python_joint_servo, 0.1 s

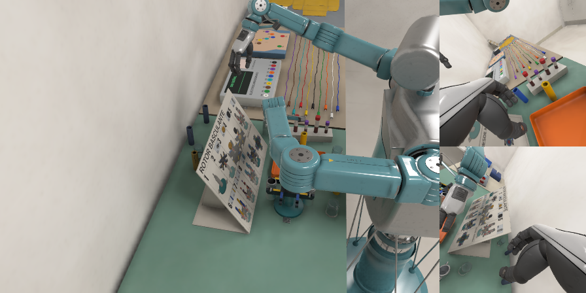R joints 101 34 -56 51 95 -90 -41, 631 -263 294, -1 1 -100, 51 86 1, 37, tips 15 21 125, 24 73 126, 6 73 126. L joints 101 11 -95 86 100 -46 -6, 467 -108 140, -8 -5 -100, -19 98 -4, 45, tips 15 -17 124, 24 -76 126, 7 -77 125. Torso joints 269. Base. Camera 376 916 1020, 22 -70 -68, -97 -25 -6
right.servo_j([1.759, 0.595, -0.985, 0.891, 1.657, -1.573, -0.710])
right.gripper.move(0.037)
right.move_thumb(0.015, 0.021, 0.125)
right.move_index(0.024, 0.073, 0.126)
right.move_middle(0.006, 0.073, 0.126)
left.servo_j([1.756, 0.188, -1.665, 1.506, 1.751, -0.807, -0.100])
left.gripper.move(0.045)
left.move_thumb(0.015, -0.017, 0.124)
left.move_index(0.024, -0.076, 0.126)
left.move_middle(0.007, -0.077, 0.125)
torso.move(0.269)
base.move(0.000, 0.000, 0.000)

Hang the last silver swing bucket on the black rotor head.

right.servo_j([1.815, 0.540, -0.993, 0.710, 1.635, -1.602, -0.819])
left.servo_j([1.767, 0.049, -1.719, 1.355, 1.676, -0.748, 0.102])
left.move_thumb(0.015, -0.016, 0.124)
